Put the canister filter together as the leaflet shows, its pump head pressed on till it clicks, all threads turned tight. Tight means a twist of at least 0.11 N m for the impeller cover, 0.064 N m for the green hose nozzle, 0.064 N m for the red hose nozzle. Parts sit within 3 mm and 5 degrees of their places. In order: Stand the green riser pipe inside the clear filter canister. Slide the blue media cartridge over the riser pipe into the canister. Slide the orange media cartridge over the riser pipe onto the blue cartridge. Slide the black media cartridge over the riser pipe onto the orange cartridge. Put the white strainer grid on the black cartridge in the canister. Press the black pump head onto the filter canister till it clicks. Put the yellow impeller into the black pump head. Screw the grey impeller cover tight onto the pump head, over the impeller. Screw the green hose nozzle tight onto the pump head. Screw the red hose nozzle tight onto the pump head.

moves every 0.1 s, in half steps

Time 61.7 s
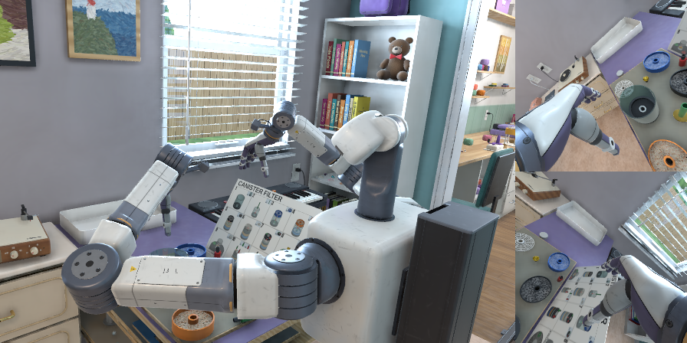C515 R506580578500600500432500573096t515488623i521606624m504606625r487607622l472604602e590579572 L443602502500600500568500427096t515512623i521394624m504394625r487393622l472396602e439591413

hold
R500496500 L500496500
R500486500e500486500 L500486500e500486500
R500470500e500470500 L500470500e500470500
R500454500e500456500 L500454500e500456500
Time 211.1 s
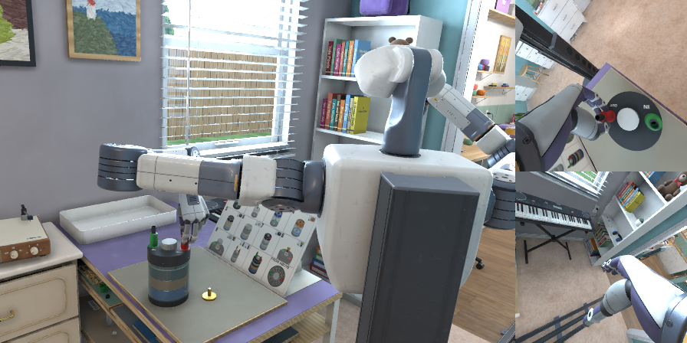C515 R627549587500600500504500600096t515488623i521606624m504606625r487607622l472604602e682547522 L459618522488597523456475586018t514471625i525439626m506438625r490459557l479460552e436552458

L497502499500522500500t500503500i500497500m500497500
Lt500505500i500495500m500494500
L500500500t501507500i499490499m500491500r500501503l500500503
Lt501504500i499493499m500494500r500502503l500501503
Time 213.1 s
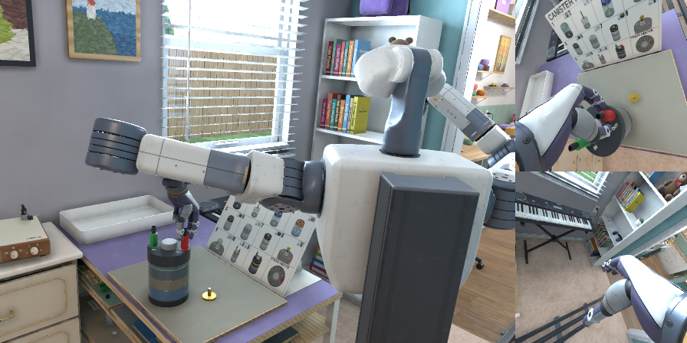C515 R627549587500600500504500600096t515488623i521606624m504606625r487607622l472604602e682547522 L459617523494596474477474406033t515477624i524429625m506429625r490460566l478461560e441536437

L498502501502428499500
L500508500502458499500t500495500i500504500m500505500
L500506500500482500500t500496500i500504500m500505500
Lt500496500i500504500m500505500
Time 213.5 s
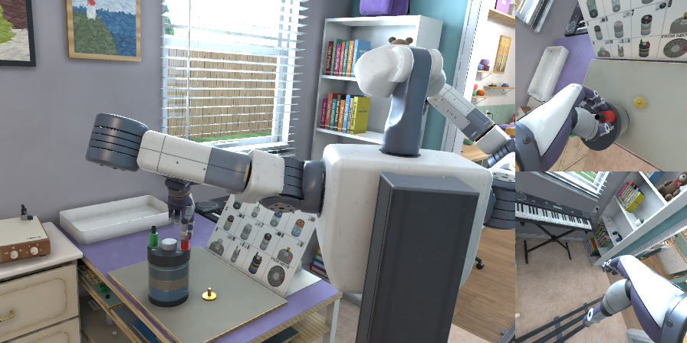C515 R627549587500600500504500600096t515488623i521606624m504606625r487607622l472604602e682547522 L459618523501597474503474403021t515471624i524434625m506436625r490460566l478461560e441534437

Lt500496500i500505500m500505500
Lt500501500i500505500m500500499
Li500503500m500499500
L500500500500516500500t500493498i499502499m500504498r500500499l501500499
L502500499500546500500t501487497i499504498m500507498r500500497l501500497
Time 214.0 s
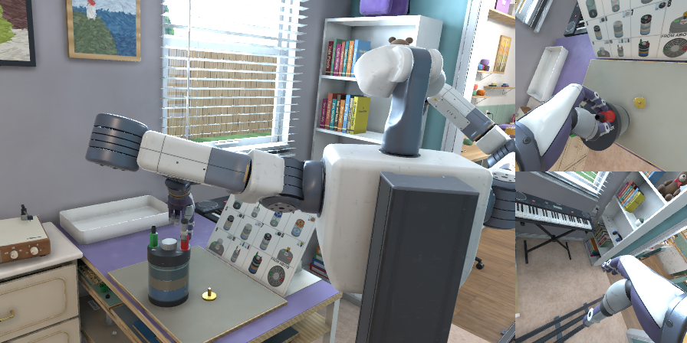C515 R627549587500600500504500600096t515488623i521606624m504606625r487607622l472604602e682547522 L459618523500597474500474403019t515471624i524437626m506437625r490460566l478461559e441535437

L503500498500574500500t500491498i499503499m500505499e495518503
L503500498500592500500t500491498i499504499r500500497
L505502497500602500500t500490497i499505498m500506498r500500497l501500498
L505502497500610500500t500489497i499506498r500500497l501499498
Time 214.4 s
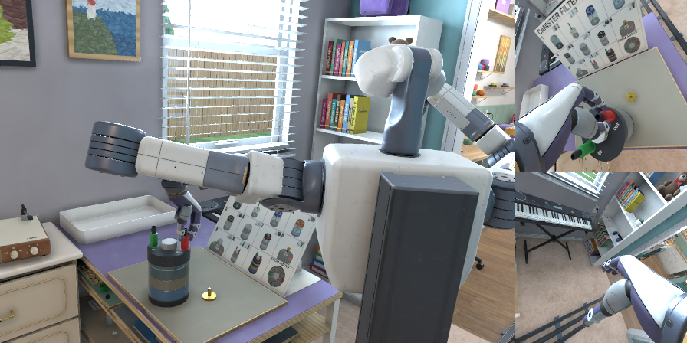C515 R627549587500600500504500600096t515488623i521606624m504606625r487607622l472604602e682547522 L459618523485597479446474420017t516469624i524437625m506437625r490460562l479461556e440539439

L504502495498612501500m500507497r500500497l500499498
L503502493498614501500t500488497r500500497l500500498
L503500493500614500500t500487496l500500498
L500500493500614500500t501486496m499508498r500499497l500499498
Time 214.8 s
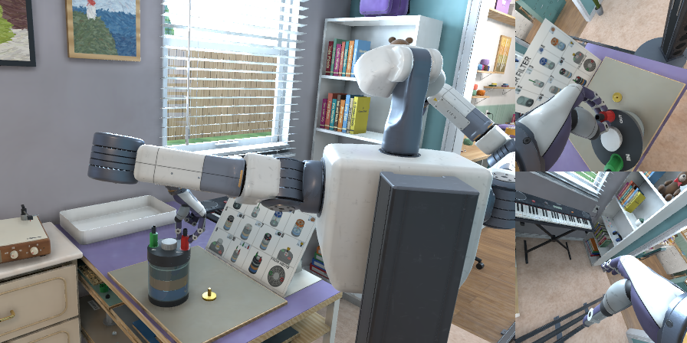C515 R627549587500600500504500600096t515488623i521606624m504606625r487607622l472604602e682547522 L460618522475597495405474481017t515470624i523438625m506438625r490460559l479460554e437544446

L499500494500616500500t501485495i499506498m499508497l500499498
L497500495498616501500
L497502495498616501500t501485495r499499499l500499499
L497502495499614503500
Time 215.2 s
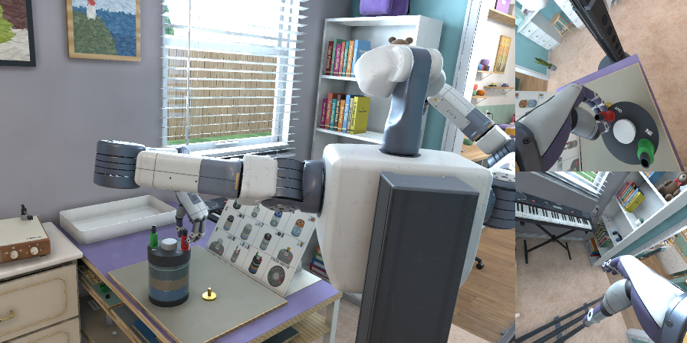C515 R627549587500600500504500600096t515488623i521606624m504606625r487607622l472604602e682547522 L460618522479597515420475555016t515469624i523438625m505438625r490459557l479459552e436550455

L495500496501602502500t500491497i500503499m500505498r500499500
L496500498500570500500t500498500i500501500m500501500r501500500l500501500
L497500499500540500500t500501500i500498500m500498500
Lt500503500i500496500m500496500r500501500
